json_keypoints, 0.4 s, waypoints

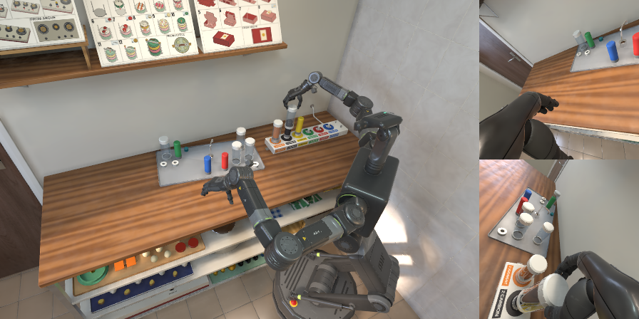R 538 -497 1105, 0 -3 -100, 87 49 -1, 50, tips 15 12 124, 23 77 125, 6 77 125, -10 43 56, -22 42 51. L 511 339 1109, 0 0 -100, -100 0 0, 96, tips 15 12 123, 21 -106 124, 4 -106 125, -13 -107 122, -28 -104 102. Base. Camera 56 1009 2064, 36 -65 -68, -86 -52 4
{"right": {"points": [537.8, -493.5, 1224.5, 507.9, -514.1, 1104.9, 568.8, -479.5, 1104.3], "thumb": [14.7, 12.2, 124.3], "index": [23.4, 77.4, 125.2], "middle": [6.3, 77.2, 125.2], "ring": [-10.2, 43.0, 56.1], "little": [-21.9, 42.0, 51.0]}, "left": {"points": [510.8, 338.7, 1229.3, 452.6, 338.8, 1109.4, 568.6, 338.9, 1109.2], "thumb": [15.1, 12.0, 123.1], "index": [21.1, -105.7, 124.2], "middle": [4.0, -106.2, 125.3], "ring": [-12.5, -106.9, 121.5], "little": [-28.1, -104.4, 102.2]}, "base": [0.0, 0.0, 0.000]}

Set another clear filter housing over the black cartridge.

{"right": {"points": [536.7, -493.1, 1167.8, 523.4, -518.8, 1048.1, 555.0, -472.6, 1047.7], "thumb": [17.2, 42.1, 118.2], "index": [21.5, 61.3, 122.2], "middle": [6.2, 62.5, 120.7], "ring": [-10.4, 43.3, 56.0], "little": [-21.6, 41.9, 50.9]}, "left": {"points": [510.7, 338.7, 1228.9, 452.4, 338.8, 1109.0, 568.4, 338.9, 1108.8]}, "base": [0.2, 0.5, 0.000]}
